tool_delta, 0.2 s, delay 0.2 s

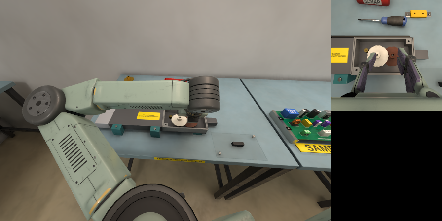R 93 372 350, 4 83 56, 100 0 -7, 54. Base. Head -17 45. Camera 459, 0 71 71, 100 0 0

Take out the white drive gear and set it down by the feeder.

R511469507500500500500 B500500500
